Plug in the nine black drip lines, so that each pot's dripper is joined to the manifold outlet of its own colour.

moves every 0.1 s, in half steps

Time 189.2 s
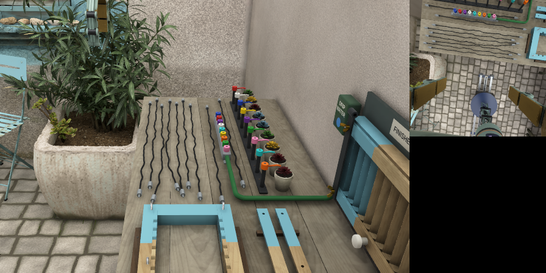C527 R415586589500600500507500400176e324434553

hold
B503500500
B512500500
B524500500
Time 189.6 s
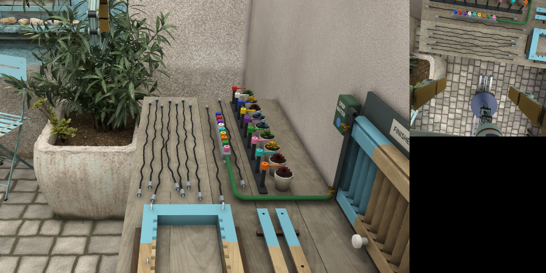C527 R417586589501600500507500400176e326434553

B536500500
B546500500
B554500500
B560500500
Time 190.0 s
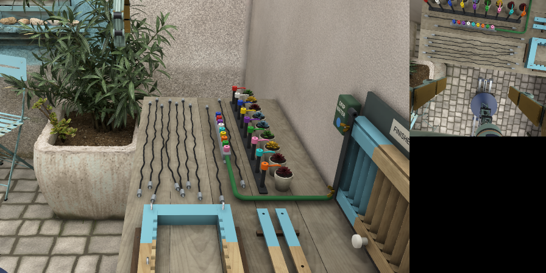C527 R437586590500600500507500400176e344434554

B563500500
B563500500
B560500500
B555500500
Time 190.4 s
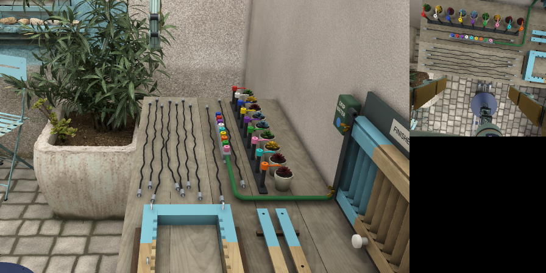C527 R464586592500600500507500400176e371434556

B548500500
B539500500
B529500500
B517500500
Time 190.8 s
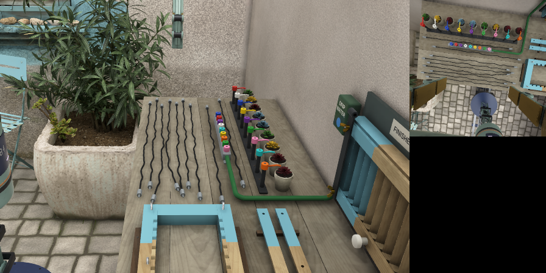C527 R479586593499600500507500400176e388434557

hold
hold
hold
hold
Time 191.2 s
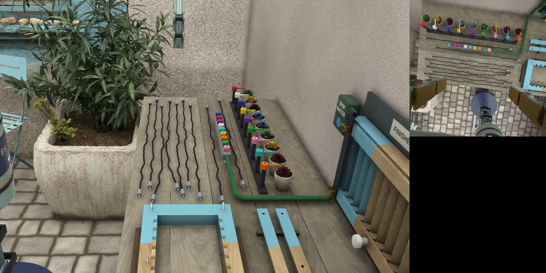C527 R479586593500600500507500400176e389434557

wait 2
R500502500
R500508500e500508500
R500518500e500518500
R500528500e500530500
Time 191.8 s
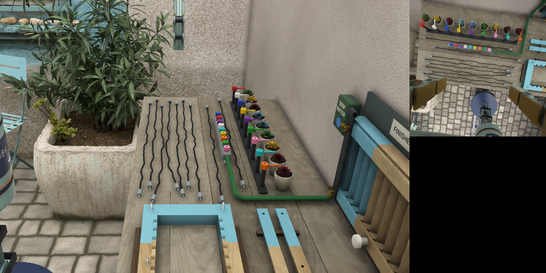C527 R479588593500600500507500400176e390436557

R500536500e500538500
R500546500e502544501
R500554500e504546501
R500552500e504546501
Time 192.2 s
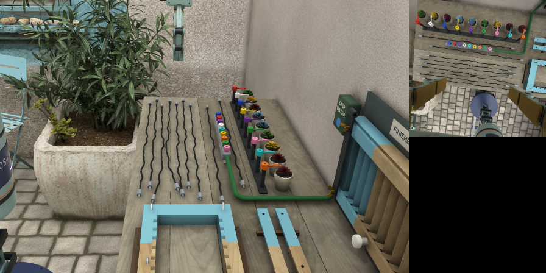C527 R479598593500600500507500400176e390445558

R500544500e500544500
R500544500e500544500
R500544500e500544500
R502542501e500544500
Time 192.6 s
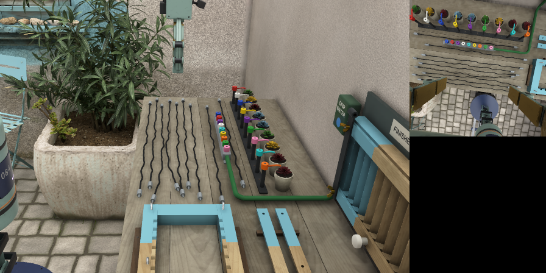C527 R479607593500600500507500400176e390454558

R500540500e500544500
R500544500e500542500
R500544500e500542500
R500542500e500542500
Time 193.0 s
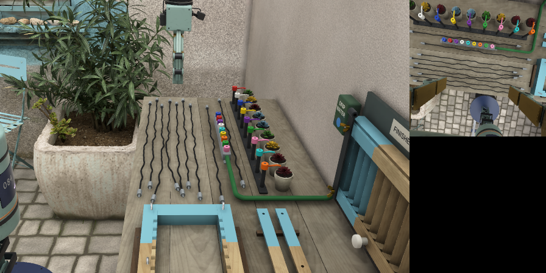C527 R480616593500600500507500400176e390463558

R500540500e498542499
R500540500e498542499
R500542500e500542500
R500542500e500542500
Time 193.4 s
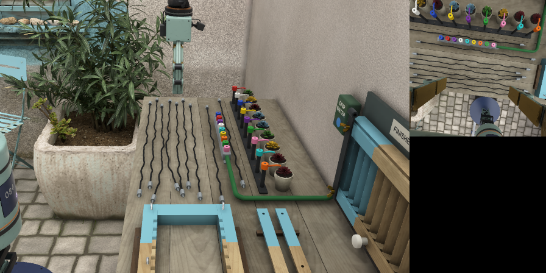C527 R479625593500600500507500400176e390472558

R500542500e500542500
R500542500e500542500
R500540500e500542500
R500542500e500542500
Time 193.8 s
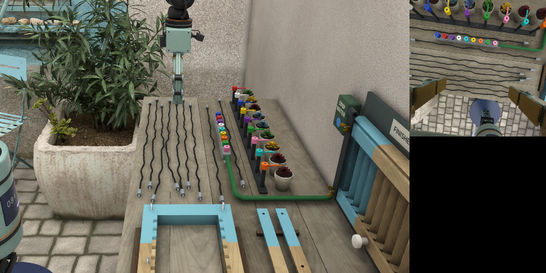C527 R480634593500600500507500400176e390481558

R500540500e498542499
R500536500e497542498
R500526500e494536498
R500516500e496522499
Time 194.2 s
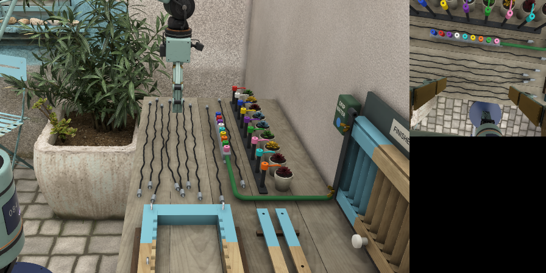C527 R480642593500600500507500400176e390489557

hold
hold
R506504516502502501460
R512510538504504501460
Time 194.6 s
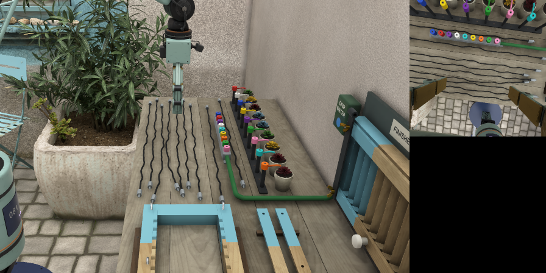C527 R480642594500600501506501400176e390491558

R525516569507512500460
R534520590512520501460
R544524614518530505460
R548524627524540507460
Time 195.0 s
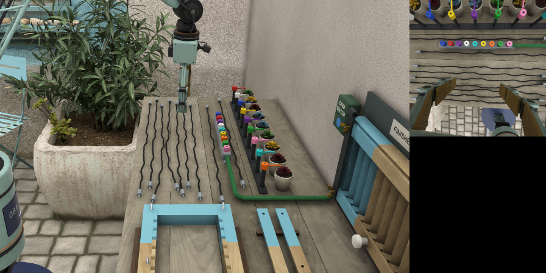C527 R487646612498600508492507401124e398497565

R550522633529548508460
R549518635530552509460
R553516637532556513460
R553514637535558517460
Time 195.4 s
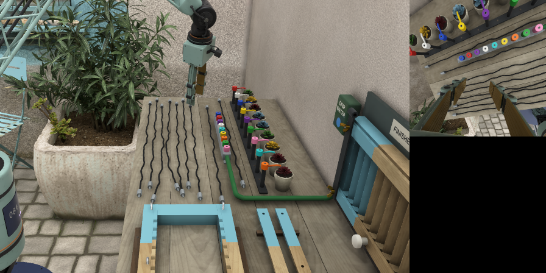C527 R497650641496597525455521413067e410507574

R551514636535560520460
R551512636535560523500
R553512637534558524500
R553512637536556525500
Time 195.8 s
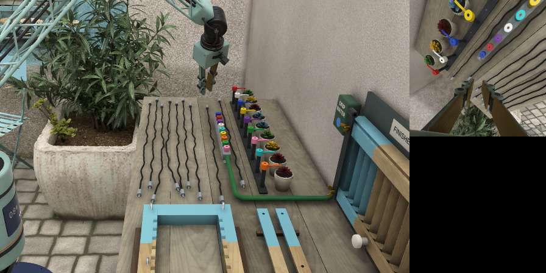C527 R508653669495589546420524445027e421519583

R553516637535552527500
R553520633533548526500
R550532633532542525500
R546544625528536522500
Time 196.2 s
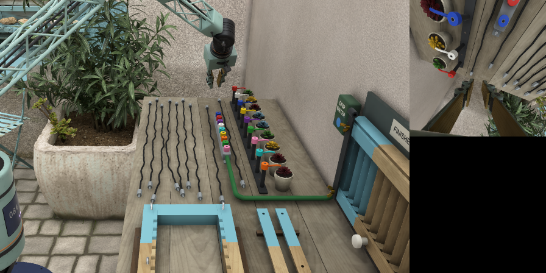C527 R518657697496578562403512479027e431535593

R540564599522530521500
R528578568516522516500
R515570538510514510500
R506552516507506505500
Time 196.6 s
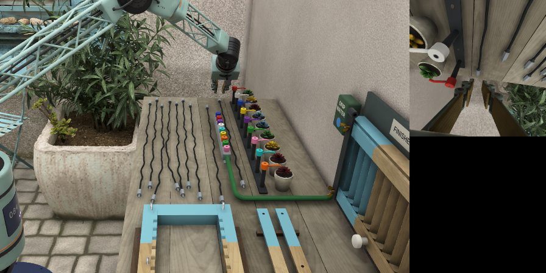C527 R525672713496572569400500494027e440552602

R503526502504504501500
hold
hold
hold
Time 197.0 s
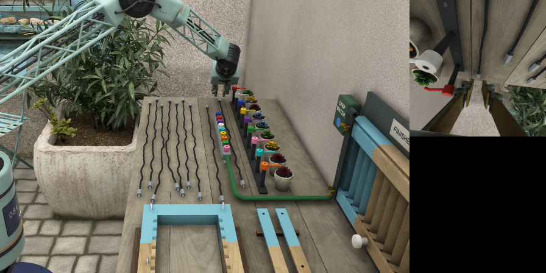C527 R525675713497571571400500496027e441554602

hold
hold
R500506500500496500495
R502514501500492500500
